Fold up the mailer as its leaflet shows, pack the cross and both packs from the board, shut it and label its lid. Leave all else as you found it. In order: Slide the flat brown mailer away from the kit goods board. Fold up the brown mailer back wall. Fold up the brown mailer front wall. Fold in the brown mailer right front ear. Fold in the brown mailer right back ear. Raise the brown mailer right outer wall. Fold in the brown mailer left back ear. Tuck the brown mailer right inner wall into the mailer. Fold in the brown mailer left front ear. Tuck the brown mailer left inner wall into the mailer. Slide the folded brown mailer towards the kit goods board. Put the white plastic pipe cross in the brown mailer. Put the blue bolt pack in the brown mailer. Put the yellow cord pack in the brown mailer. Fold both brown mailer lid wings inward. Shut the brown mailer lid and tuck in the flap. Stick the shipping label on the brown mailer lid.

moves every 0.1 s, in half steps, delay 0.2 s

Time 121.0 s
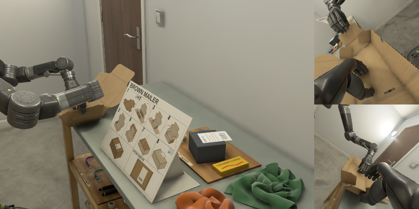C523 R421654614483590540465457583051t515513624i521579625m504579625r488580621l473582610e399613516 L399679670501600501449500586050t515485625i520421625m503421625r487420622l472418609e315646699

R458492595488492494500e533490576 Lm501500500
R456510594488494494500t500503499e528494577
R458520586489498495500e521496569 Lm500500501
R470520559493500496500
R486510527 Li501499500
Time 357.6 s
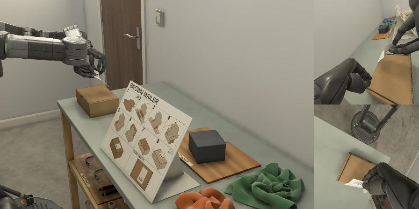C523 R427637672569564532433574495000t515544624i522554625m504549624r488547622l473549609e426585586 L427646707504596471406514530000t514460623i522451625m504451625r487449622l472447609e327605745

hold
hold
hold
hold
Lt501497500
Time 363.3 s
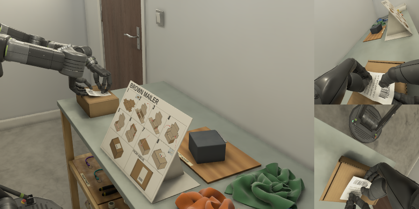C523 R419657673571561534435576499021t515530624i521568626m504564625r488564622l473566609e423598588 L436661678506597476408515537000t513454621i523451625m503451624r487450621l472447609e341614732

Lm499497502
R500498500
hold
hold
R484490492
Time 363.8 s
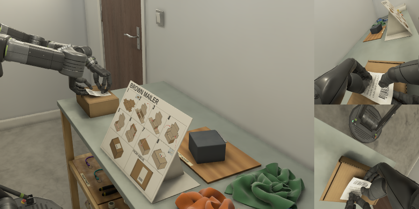C523 R419657673571561534435576499019t515530624i521564626m504564625r488564622l473566609e423598588 L436661678506597476408515537000t513455620i524451625m503451624r487450621l472447609e341614732

R468482483e503490495
R461476470500502500500e504490487
R468476460500508500500e505488480
R484476441500518500500
R500474422500528500500
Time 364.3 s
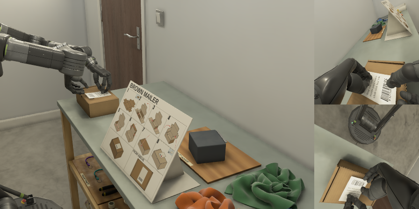C523 R414654669572561533435576500019t515530624i521564626m504564625r488564622l473566609e423596587 L436661678506597476408515537000t513456620i524451625m503451624r487450621l472447609e341613732

R513472404500536500500
R518472398500540500500 L496510500501498503500m500498502
R521472397500542500500 L496510500502486505500
R522472399497542501500 L496510498503472508500
R524474403497542501500 L497510496505462509500
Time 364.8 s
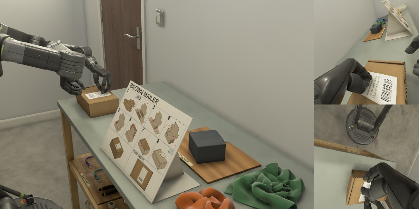C523 R415649651577561517436576515019t515530624i521564626m504564625r488564622l473566609e425594573 L436661678506597476408515537000t513456620i524451625m503451624r487450621l472447609e341613732

R529472407498542499500 L497510496505460507500
R530472410500542500500 L495510496505460507500
R533472414500542500500 L495508496505460509500i500499500
R535474417500542500500 L498508495505460509500
R538474421498542499500 L498508495505460509500t500501501
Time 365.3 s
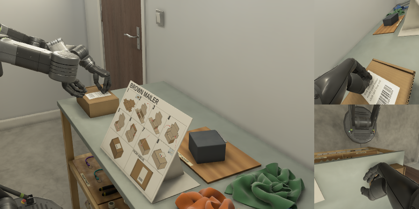C523 R422642625578562487446575537019t515530624i521564626m504564625r488564622l473566609e423590554 L437661678508598482401509508000t513456620i524451625m503450625r487449622l472447609e341616730

R541474424498542499500 L498508495505458507500m500499501
R538474430498538499500 L496508494505460507500
R525482452500526500500 L495506496503474504500
L495506497501488503500
hold
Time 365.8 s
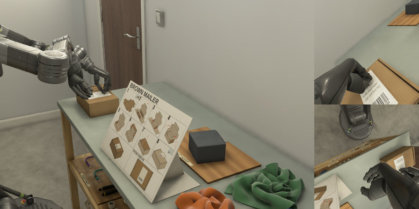C523 R432636605569562463461576552019t515530624i521564626m504564625r488564622l473566609e418586539 L438661677507599489403505477000t513457621i523452625m503450625r487449622l472447609e345619723

R498498504
hold
L494498499
L488484497e503492508
Re502494501 L472478489i501497501e496494513
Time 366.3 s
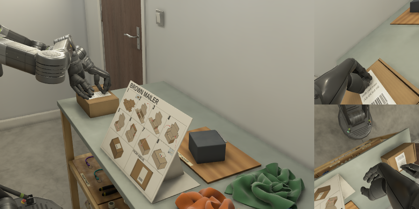C523 R432636604568562461462575553019t515530624i521564626m504564625r488564622l473566609e417585537 L438661677507599490403504475000t513457621i523452625m503450625r487449622l472447609e346620722

L450480478m500501500e484502515
L445500476m500501499
L461524484
L481532493
Li500499500
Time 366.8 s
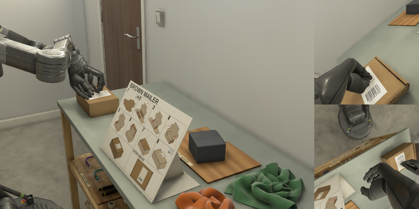C523 R432636604568562461462575553019t515530624i521564626m504564625r488564622l473566609e417584537 L430659673507599489403504474000t513457621i524451625m503449626r487449622l472447609e344620724

L494498499m501500500
R497498501 L490482497
L476474491
L455476478m500502500
L448494475
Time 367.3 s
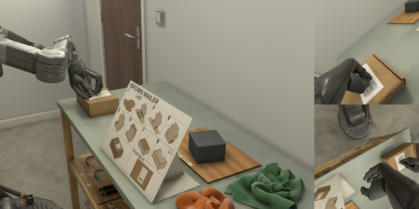C523 R432636604568562461462575553019t515530624i521564626m504564625r488564622l473566609e417584537 L428661672507599490403504474000t513457621i523452625m503449625r487449622l472447609e342622724

L463512485
L485520495
L494524499t500499500
L496518498e497502501
L496510500
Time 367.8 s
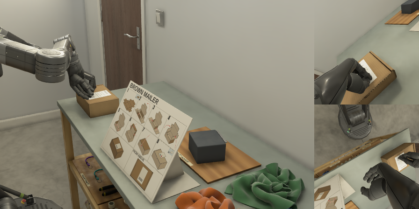C523 R432636604568562461462575553019t515530624i521564626m504564625r488564622l473566609e417584537 L421661668507599490403504474000t513458622i523453625m503450626r487449622l472447609e339624725

hold
hold
L492474507t500502500i501495502m500498501r500498500l500498500
L486442515498502504500t500511501i501487503m500491501r500492500l500492501
L480420533t500522501i501477503m500482501r500479501l499481500
L470430550498506504500t501523501i501476501m500480501r501483500l499481500
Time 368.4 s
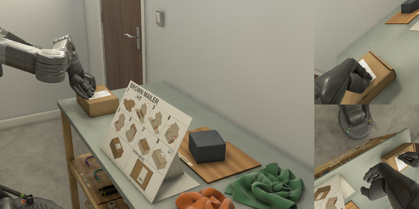C523 R432636604568562461462575553019t515530624i521564626m504564625r488564622l473566609e417584537 L421662668507599490403504475000t513458622i523453625m503451625r487449622l472447609e339624725

L457446571497508505500i500483500m501487500r501490499l500486499
L451456583497510505500t501507501i498488499m501491499r500493499l501492499e442456570
L449462589497508505500t501501501i498497499
L448464590497508505500
L447464588497510507500i499501499
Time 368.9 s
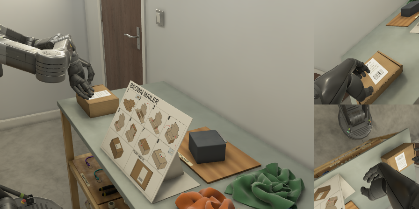C523 R432636604568562461462575553019t515530624i521564626m504564625r488564622l473566609e417584537 L413647681503599488402501479040t513482623i524426627m504429626r488430621l472425609e332616737

L449464589498510508500
L448464590498510508500t501499501i499501499
L451466583497510505500
L464476556498506504500
hold
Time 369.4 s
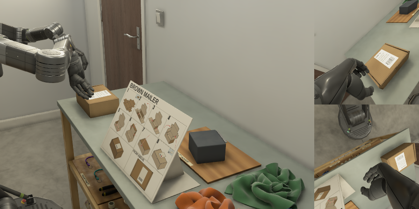C523 R432636604568562461462575553019t515530624i521564626m504564625r488564622l473566609e417584537 L402639700498599486401496486041t514482624i522425626m504426625r487426621l473423609e314605750

hold
hold
hold
hold
hold
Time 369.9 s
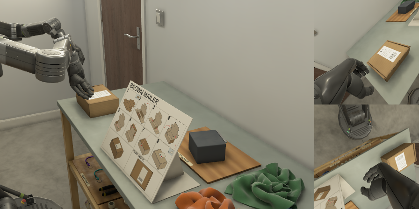C523 R432636604568562461462576553019t515530624i521564626m504564625r488564622l473566609e417584537 L396635709495599485401494489040t515481625i521426625m504426625r487426621l473423609e307601753

hold
hold
hold
hold
hold
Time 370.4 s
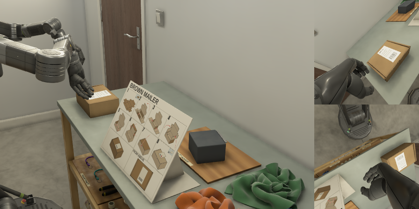C523 R432636604568562461462576553019t515530624i521564626m504564625r488564622l473566609e417584537 L396636709495599486401493489040t515481625i521426625m504426625r487426621l473423609e307601753

hold
hold
hold
hold
hold
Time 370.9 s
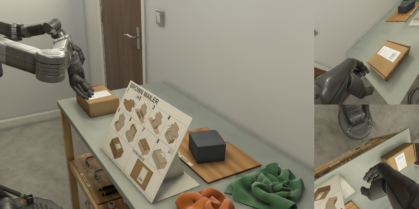C523 R432636604568562461462576553019t515530624i521564626m504564625r488564622l473566609e417584537 L396636709495599486401493489040t515481625i521426625m504426625r487426621l473423609e307601753

done
